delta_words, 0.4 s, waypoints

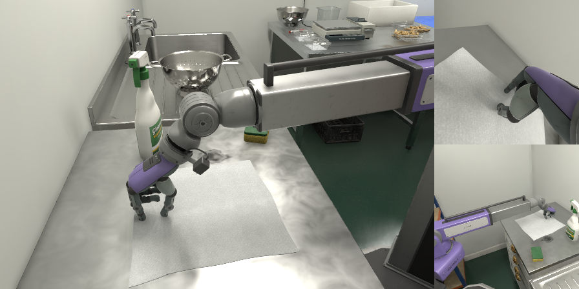R -136 465 492, 2 100 0, -97 2 -23, 12, tips 15 26 121, 15 70 123, 6 37 86, -9 31 78, -18 32 70. Camera 1379, -1 52 85, 100 1 0

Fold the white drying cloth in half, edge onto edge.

R right 1 down 4 away 1 tipaway 0 close 12t501515496i502484497m500497493r500498493l503499493
